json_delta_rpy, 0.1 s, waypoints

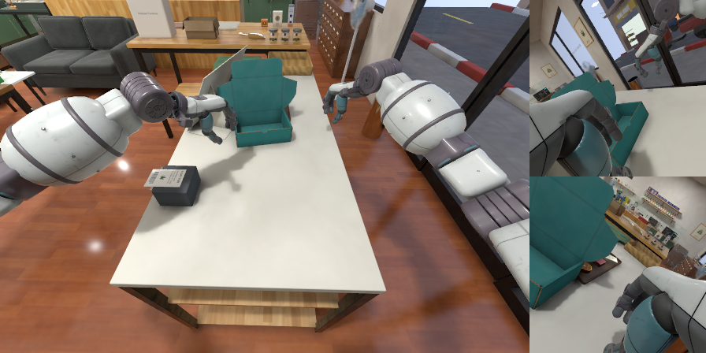R 975 -272 927, 14 4 -99, 95 27 14, 42, tips 21 27 153, 30 90 155, 6 90 154. L 783 129 978, 21 -20 -96, -78 55 -29, 43, tips 22 -28 153, 30 -90 154, 5 -91 154. Base. Head 0 47. Camera 221 0 1373, 68 0 -73, 0 -100 0

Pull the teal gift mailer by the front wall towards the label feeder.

{"right": {"position": {"x": -10.0, "y": -28.0, "z": -4.0}, "rotation": {"roll": 0.0, "pitch": 0.5, "yaw": -1.0}, "grip": 0.48, "thumb": {"thumb_x": 0.0, "thumb_y": -9.0, "thumb_z": 0.0}, "index": {"index_x": 0.0, "index_y": 8.0, "index_z": 0.0}, "middle": {"middle_x": 0.0, "middle_y": 8.0, "middle_z": 0.0}}, "left": {"position": {"x": 19.9, "y": -30.0, "z": -10.0}, "rotation": {"roll": 1.2, "pitch": 1.0, "yaw": 5.9}, "grip": 0.33, "thumb": {"thumb_x": 0.0, "thumb_y": -4.0, "thumb_z": 0.0}, "index": {"index_x": 0.0, "index_y": 3.0, "index_z": 0.0}, "middle": {"middle_x": 0.0, "middle_y": 2.0, "middle_z": 0.0}}, "head": {"pan": -0.1, "tilt": 0.0}}
